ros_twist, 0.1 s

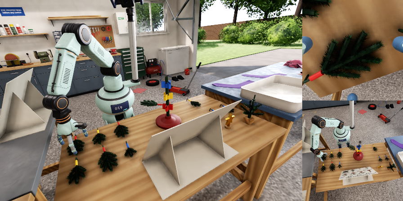R 335 -329 53, -8 0 -100, 50 -87 -4, 121, tips 0 -68 147, 59 34 147, -60 34 147. Base. Camera 1039 -180 537, -82 38 -43, 45 89 -8

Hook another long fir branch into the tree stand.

twist: {linear: {x: -0.006, y: -0.004, z: -0.100}, angular: {x: 0.00, y: 0.00, z: 0.00}}
gripper: {position: 0.122}
thumb: {thumb_x: 0.000, thumb_y: 0.000, thumb_z: 0.000}
index: {index_x: 0.000, index_y: 0.000, index_z: 0.000}
middle: {middle_x: 0.000, middle_y: 0.000, middle_z: 0.000}
cmd_vel: {linear: {x: 0.000, y: 0.000}, angular: {z: 0.00}}
